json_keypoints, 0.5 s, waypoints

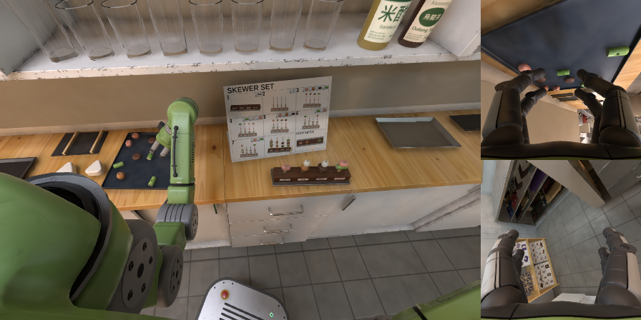R 215 -616 101, -44 -61 -66, -1 74 -67, 126, tips 18 -74 147, 18 74 147, -18 74 147, -18 -74 147. L 481 478 91, 0 57 -82, -100 1 1, 48, tips 18 32 147, 18 -32 147, -18 -32 147, -18 32 147. Base. Head 19 52. Camera 103 24 667, 58 20 -79, 33 -94 0
{"right": {"points": [267.6, -542.5, 179.7, 215.3, -669.5, 149.9, 213.8, -561.6, 51.4], "thumb": [18.4, -73.9, 146.7], "index": [18.4, 73.8, 146.7], "middle": [-18.4, 73.8, 146.7], "ring": [-18.4, -73.7, 146.7]}, "left": {"points": [481.5, 408.8, 188.9, 447.7, 478.0, 90.9, 515.2, 477.4, 90.5], "thumb": [18.1, 31.9, 147.0], "index": [18.4, -31.7, 146.7], "middle": [-18.4, -32.2, 146.6], "ring": [-18.4, 32.1, 146.7]}, "base": [0.0, 0.0, 0.000], "head": [0.340, 0.912]}

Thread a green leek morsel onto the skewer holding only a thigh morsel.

{"right": {"points": [267.7, -541.7, 180.0, 215.4, -668.7, 150.5, 213.9, -561.0, 51.7], "thumb": [18.4, -73.8, 146.7], "index": [18.4, 73.6, 146.7], "middle": [-18.4, 73.6, 146.7], "ring": [-18.4, -73.6, 146.7]}, "left": {"points": [485.0, 509.1, 170.3, 439.0, 571.0, 72.3, 505.4, 583.6, 72.4], "middle": [-18.4, -32.3, 146.9], "ring": [-18.4, 32.2, 146.9]}, "base": [0.1, 0.1, 0.000], "head": [0.342, 0.912]}
